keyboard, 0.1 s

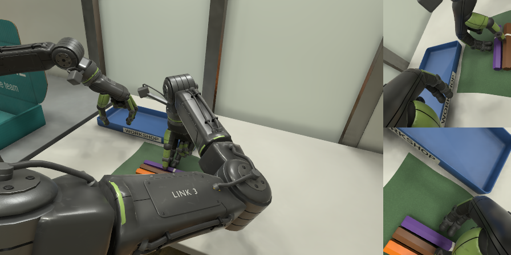R -33 472 579, -22 86 -47, 34 52 79, 25, tips 14 26 125, 24 67 125, 6 67 125, -10 42 56, -22 42 51. L -192 407 685, 0 100 0, -96 0 -27, 47, tips 15 -16 124, 24 -77 125, 6 -78 125, -10 -40 66, -22 -40 59. Base. Camera 499, 3 52 85, 100 -6 0

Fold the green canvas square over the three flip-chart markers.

R> r1 s1 z22 thumb 0 1 0 ring 0 1 3 little -1 2 1
